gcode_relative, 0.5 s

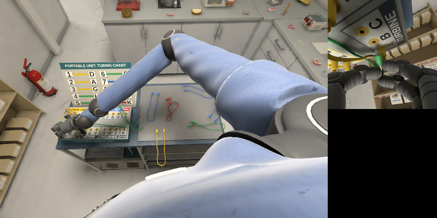R 704 320 111, 52 62 -59, -60 75 28, 0, tips 0 -13 160, 15 8 161, -15 3 159. Base. Head -25 58. Camera 120 -32 900, 47 -22 -85, -43 -90 0

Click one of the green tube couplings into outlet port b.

G91 G1 X-1.9 Y-2.0 Z-9.5
M100 (thumb) 0.0 3.3 -1.9
M100 (index) 0.0 -1.3 -0.8
M100 (middle) 0.0 -2.4 -1.7
